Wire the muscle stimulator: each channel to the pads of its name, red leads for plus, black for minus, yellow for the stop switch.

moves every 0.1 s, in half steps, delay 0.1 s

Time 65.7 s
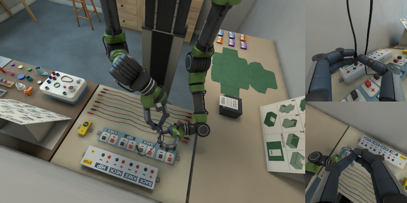C558 R509621298518582445405500469000t500494646i512502647m488502647e461618394 L516663291424482438435527571006t500512630i512489631m488489631e561620384

Lt500491494i500506496m500506496
Lt500490494m500507496
Lt500491495
Li500506497m500507497
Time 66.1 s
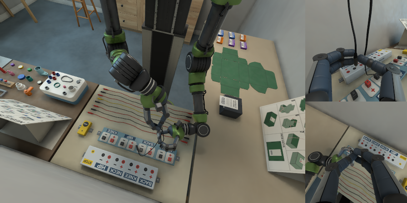C558 R509621298518582445405500469000t500494646i512502647m488502647e461618394 L516663291424482438435527571004t500511629i512490630m488490630e561620384

hold
hold
R480512503
R460528504
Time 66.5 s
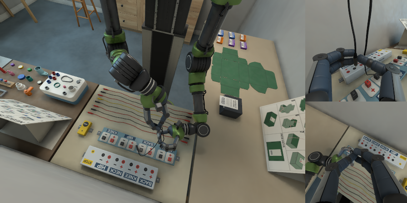C558 R509621298518582445405500469000t500494646i512502647m488502647e461618394 L516663291424482438435527571003t500510629i512490630m488489631e561620384

R439544508
R430552509
R425556509 L499498503
R424556507
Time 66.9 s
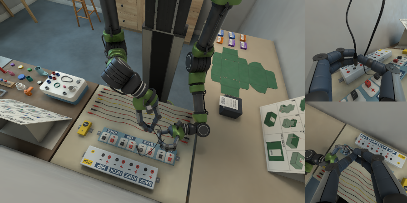C558 R501627298518582445405500469000t500494646i512502647m488502647e458619399 L516663291424482438435527571003t500510628i512490630m488489631e561620384

R429552507
R436544507i500489495m500489495
R447530510t500507496i500496497m500496497
R451512512t500504498i500499498m500499498
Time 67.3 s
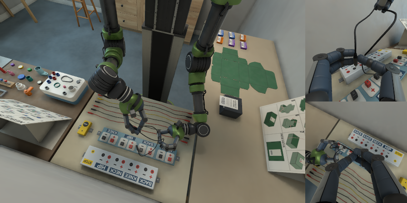C558 R489636299518582445405500469000t500494646i512502647m488502647e456620405 L516663291424482438435527571003t500510628i512490630m488489631e561620384

R448498516t500491499i500512499m500512499
R443490519t500480500i500521500m500521500
R457490515t500475500i500527500m500526500
Rt500484500i500517500m500517500
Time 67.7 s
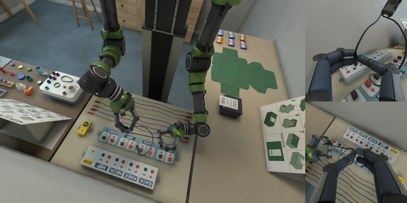C558 R481638301518582445405500469000t500490645i512507646m488507646e455620408 L516663291424482438435527571003t500510629i512490630m488489631e561620384

R493498504t500495500i500507500m500507500
hold
Ri500498500
Rt500501500
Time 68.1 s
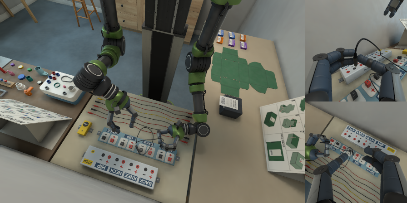C558 R477637302518582445405500469037t500472645i512527646m488526646e455620409 L516663291424482438435527571003t500510629i512490630m488489631e561620384

Rm500499500
hold
Rt500496501i500504501m500503501
Rt500483504i500517504m500517504
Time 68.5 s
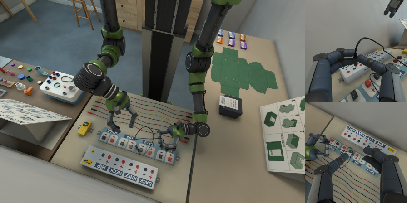C558 R477637302518582445405500469036t500473645i512526646m488526646e455620409 L516663291424482438435527571003t500510629i512490630m488489631e561620384

Rt500466503i500530503m500530503
Rt500459500i500541500m500541500
Rt500469497i500530498
Rt500481496i500522496m500521496
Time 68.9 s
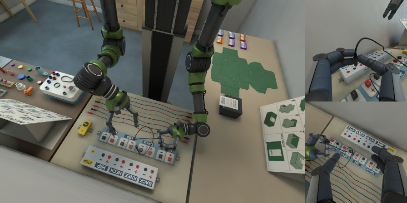C558 R477637302518582445405500469092t500443650i512552650m488553650e455620409 L516663291424482438435527571003t500510629i512490630m488489631e561620384

hold
Rm500505498
Rt500501499i500500499m500500499
R499500503t500510500i500490500m500490500 L501496502
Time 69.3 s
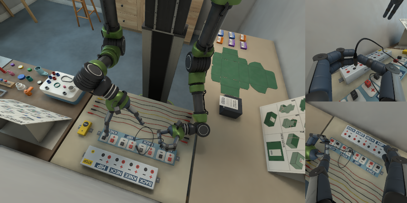C558 R477637302518582445405500469126t500425646i512573647m488572647e455620409 L516663291424482438435527571003t500510629i512490630m488489631e561620384

R498502504496500498500t500512500i500488500m500488500 L501490502
R496504505495500496500t500511500i500488500m500489500 L502478499503498498500
R494504506493500497500t500510500i500489500m500489500 L502464499505498497500
R492506505492500495500t500511500i500489500m500489500 L502448496507498496500
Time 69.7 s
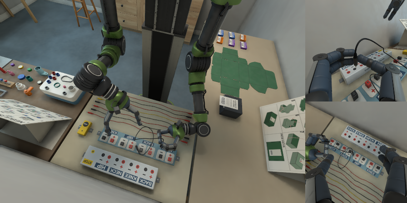C558 R476637302518581445405500469111t500435646i512563647m488563647e455620410 L516663291424482438435527571003t500510629i512490630m488489631e561620385

R488508507489500493500t500511500i500489500m500489500 L501434494508498497500
R486510508487500491500t500510500i500489500m500489500 L503422493510496496500
R488512510485500491500t500510498i500489496m500489495 L502412492512496497500
R486514508485500491500t500511493i500488491m500489491 L505408492514494496500
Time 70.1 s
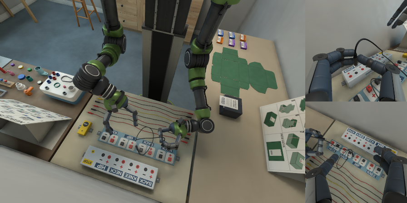C558 R475639303522577440405502469083t500449646i512549647m488549647e456620414 L516652290424488436435525572003t500510629i512490630m488489631e560620392

R486514508485500491500t500511489i500487486m500487485 L504406491515494498500
R485514510485502491500t500513486i500489488m500488488 L502406492515496498500
R485514510483502492500t500512489i500490492m500489492 L499404494513496499500
R485516510482504490500t500511493i500490496m500490497 L492406495511498498500
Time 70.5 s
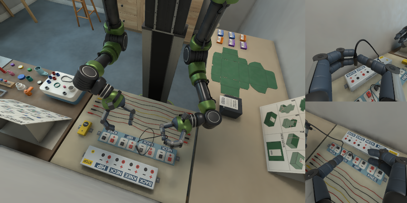C558 R472641304526570433405505468053t500463636i512533634m488532634e457620419 L517637288426496432433520572003t500510629i512490630m488489631e560619397

R485514510482504490500t500510497i500491498m500494499 L489406497511498498500
R485516510483506492500t500506500m500495500 L485406498509500499500
R485514510483506492500t500505500i500495500m500495500 L481406500509502499500
R485514510484506493500t500502500i500499500m500498500 L478406502507504500500
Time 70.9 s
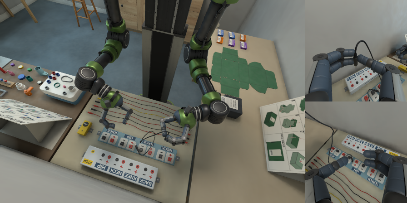C558 R470644305528561426405507470031t500475629i512523630m488524631e458619425 L515621287427502432433516572003t500510629i512490630m488489631e560619398

R485514510482506495500t500503499i500498500m500498499 L475408502504504500500
R485514510482506495500t500501500i500500501m500499500 L473408503504504500500
R488514510482508495500t500503498i500498499m500497499 L473408503504504500500
R488516510484508493500t500500501i500499500m500499500 L473406503506504501500
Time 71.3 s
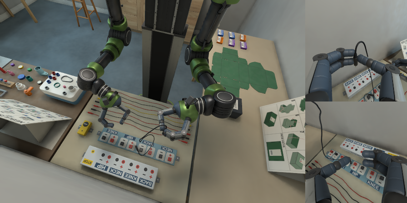C558 R467646306527553420404508472026t500478629i512521630m488521630e460619429 L512607287426506433434514574003t500510629i512490630m488489631e561619395

R488516510482508495500t500502499i500498499 L474408504
R491516508483508496500t500500501i500500501 L474408504504504502500
R493518507483508496500t500502499i500499500m500498500 L476408503
R497520507483508496500t500505498i500496499m500496499 L475406502504504502500
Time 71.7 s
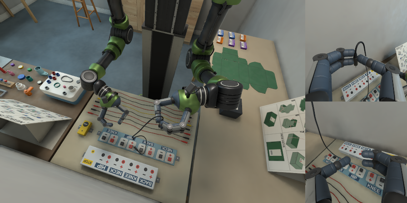C558 R465649308525543413403508476023t500480629i512519630m488520630e462618433 L506589287425508435436511576003t500510629i512490630m488489631e562620388

R500520507482508497500t500500501i500499500m500500501 L475408502
R503522508483506499500t500499501 L473408503504502502500
R506522506483506499500i500502501m500502501 L474408504504502502500
R508524505484504501500 L477406505505502504500
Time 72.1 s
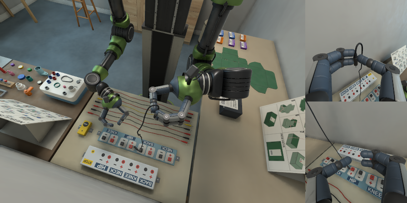C558 R464652308522535409402508480019t500482628i512517630m488518630e463617436 L503576287424509436437509577003t500510629i512490630m488489631e561620377

R510524505484506501500i500501500 L480406506
R510524505485504502500 L483406506503502505500
R512522504485504502500 L484406508503502505500
R510522505485504502500 L484408508503502505500
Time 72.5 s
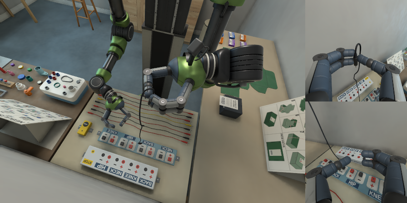C558 R466656309518525405402505482022t500480629i512519631m488519631e463617437 L498558287423509437437506578003t500510629i512490630m488489631e559618363

R509522504486506504500 L485414507505502504500
R509518504488504503500 L487426506
R507514503492504503500 L490440506502500503500
R505510504494502501500 L493454507502500503500
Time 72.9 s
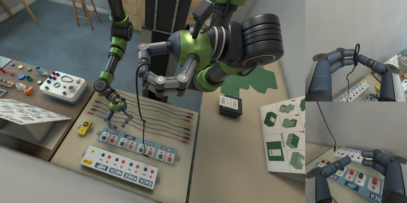C558 R467660309516518403401502484022t500480629i512519631m488519631e462617437 L496545288422509438438502578003t500510629i512490630m488489631e556614348

R505508504 L494468506
R505506504497500502500 L498482504
hold
hold
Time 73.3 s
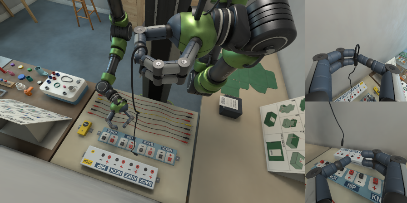C558 R468662309514514402401501486022t500480629i512519631m488519631e461617437 L494537288422509438438500578003t500510629i512490630m488489631e555611342

hold
hold
L500498504
hold
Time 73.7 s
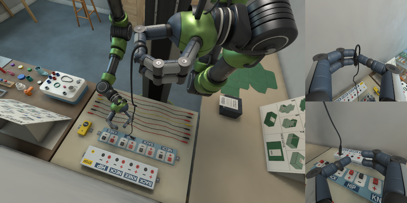C558 R469662309514514402401500486022t500480629i512519631m488519631e461617437 L494537288422509438438500578003t500510629i512490630m488489631e555611342

L503498505
hold
hold
hold
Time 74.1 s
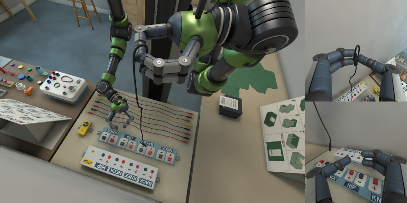C558 R468662309514514402401500486022t500480629i512519631m488519631e461617437 L494537288422509438438500578003t500510629i512490630m488489631e555611342

hold
L499498503
hold
hold
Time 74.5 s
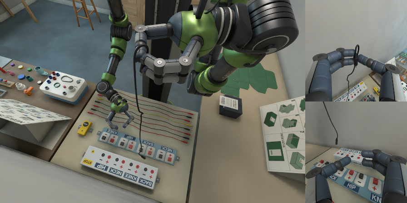C558 R468662309514514402401500486022t500480629i512519631m488519631e461617437 L495537288422509438438500578003t500510629i512490630m488489631e555611342

hold
hold
hold
hold
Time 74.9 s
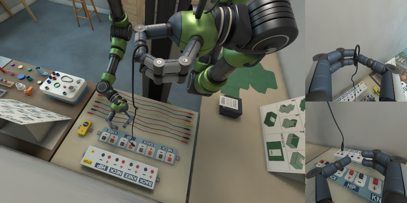C558 R468662309514514402401500486022t500480629i512519631m488519631e461617437 L494537288422509438438500578003t500510629i512490630m488489631e555611342

hold
hold
hold
hold
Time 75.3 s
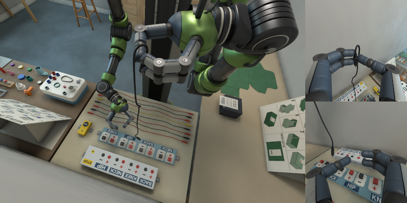C558 R468662309514514402401500486022t500480629i512519631m488519631e461617437 L494537288422509438438500578003t500510629i512490630m488489631e555611342

hold
hold
hold
hold
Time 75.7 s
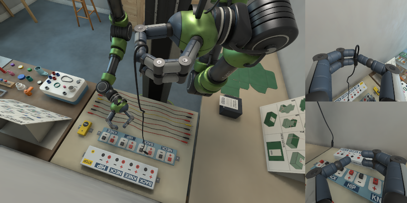C558 R468662309514514402401500486022t500480629i512519631m488519631e461617437 L494537288422509438438500578003t500510629i512490630m488489631e555611342

hold
hold
hold
hold
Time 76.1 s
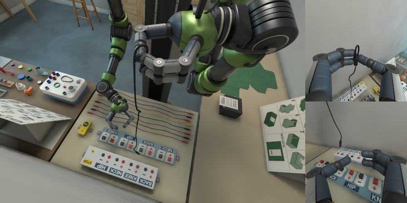C558 R468662309514514402401500486022t500480629i512519631m488519631e461617437 L494537288422509438438500578003t500510629i512490630m488489631e555611342

hold
hold
hold
hold
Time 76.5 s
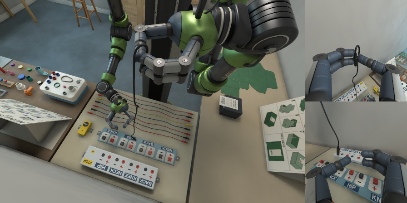C558 R468662309514514402401500486022t500480629i512519631m488519631e461617437 L494537288422509438438500578003t500510629i512490630m488489631e555611342

hold
hold
hold
hold
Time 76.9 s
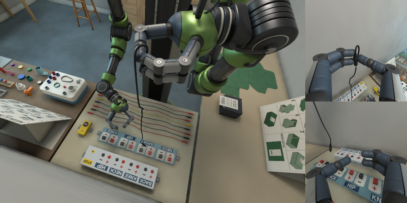C558 R468662309514514402401500486022t500480629i512519631m488519631e461617437 L494537288422509438438500578003t500510629i512490630m488489631e555611342

hold
hold
hold
hold
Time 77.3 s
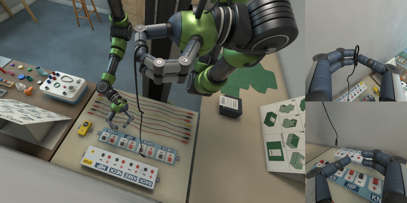C558 R468662309514514402401500486022t500480629i512519631m488519631e461617437 L494537288422509438438500578003t500510629i512490630m488489631e555611342

hold
hold
hold
hold
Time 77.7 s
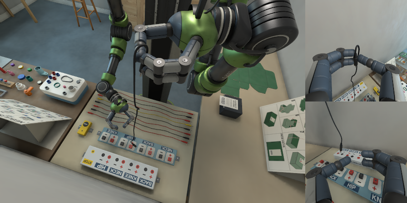C558 R468662309514514402401500486022t500480629i512519631m488519631e461617437 L494537288422509438438500578003t500510629i512490630m488489631e555611342

hold
hold
hold
hold
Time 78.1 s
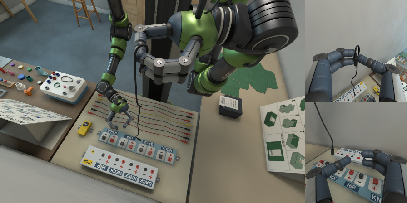C558 R468662309514514402401500486022t500480629i512519631m488519631e461617437 L494537288422509438438500578003t500510629i512490630m488489631e555611342

hold
hold
hold
hold
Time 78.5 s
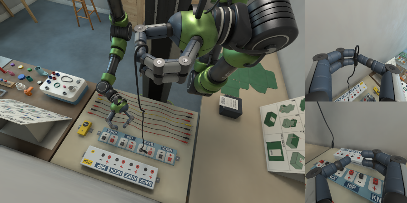C558 R468662309514514402401500486022t500480629i512519631m488519631e461617437 L494537288422509438438500578003t500510629i512490630m488489631e555611342

hold
hold
hold
hold
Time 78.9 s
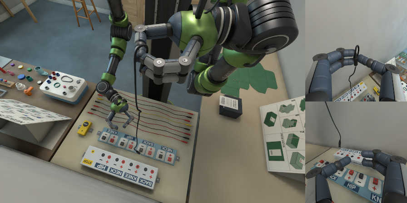C558 R468662309514514402401500486022t500480629i512519631m488519631e461617437 L494537288422509438438500578003t500510629i512490630m488489631e555611342

hold
hold
hold
hold
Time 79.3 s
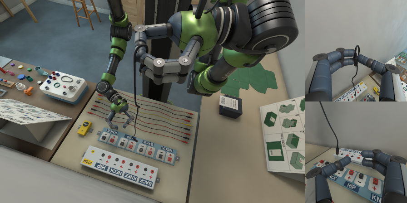C558 R468662309514514402401500486022t500480629i512519631m488519631e461617437 L494537288422509438438500578003t500510629i512490630m488489631e555611342

hold
hold
hold
hold
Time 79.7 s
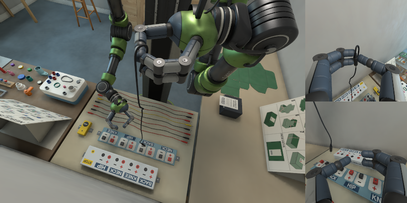C558 R468662309514514402401500486022t500480629i512519631m488519631e461617437 L494537288422509438438500578003t500510629i512490630m488489631e555611342

hold
hold
hold
hold
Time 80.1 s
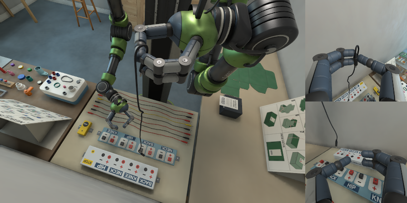C558 R468662309514514402401500486022t500480629i512519631m488519631e461617437 L494537288422509438438500578003t500510629i512490630m488489631e555611342

hold
hold
hold
hold
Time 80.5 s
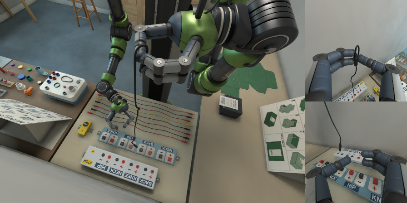C558 R468662309514514402401500486022t500480629i512519631m488519631e461617437 L494537288422509438438500578003t500510629i512490630m488489631e555611342

hold
hold
hold
hold
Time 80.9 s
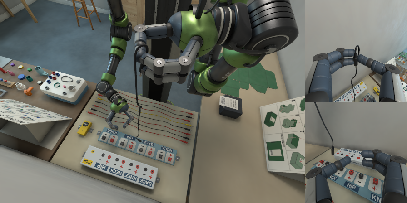C558 R468662309514514402401500486022t500480629i512519631m488519631e461617437 L494537288422509438438500578003t500510629i512490630m488489631e555611342

hold
hold
hold
hold
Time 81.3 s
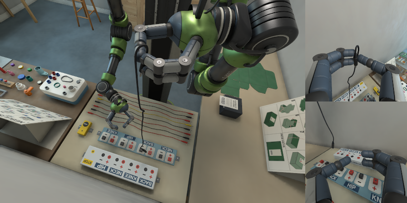C558 R468662309514514402401500486022t500480629i512519631m488519631e461617437 L494537288422509438438500578003t500510629i512490630m488489631e555611342

hold
hold
hold
hold
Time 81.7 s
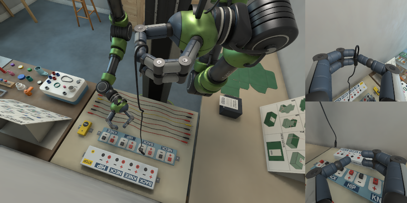C558 R468662309514514402401500486022t500480629i512519631m488519631e461617437 L494537288422509438438500578003t500510629i512490630m488489631e555611342

hold
hold
hold
hold
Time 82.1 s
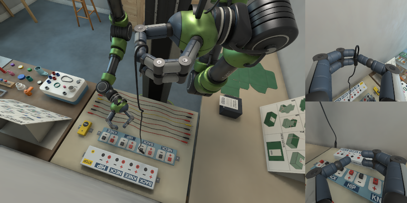C558 R468662309514514402401500486022t500480629i512519631m488519631e461617437 L494537288422509438438500578003t500510629i512490630m488489631e555611342

hold
hold
hold
hold
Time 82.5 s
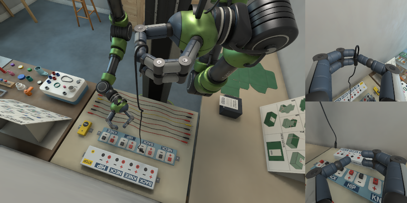C558 R468662309514514402401500486022t500480629i512519631m488519631e461617437 L494537288422509438438500578003t500510629i512490630m488489631e555611342

hold
hold
hold
hold
